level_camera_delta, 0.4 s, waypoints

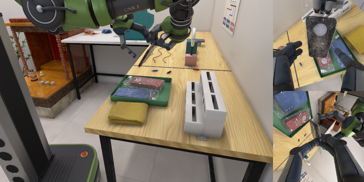R 69 151 661, -43 50 75, -65 -75 13, 0, tips 0 -5 143, 12 6 146, -12 6 146. L 12 184 738, 65 75 -13, -63 43 -65, 87, tips 0 53 145, 12 -52 147, -12 -52 147. Base. Camera 1203, -2 47 88, 100 4 0

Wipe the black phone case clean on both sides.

R489502487477510491501t500524484i500478488m500477487 L497499537496479522501t500500500i500500500m500500500 B500500500
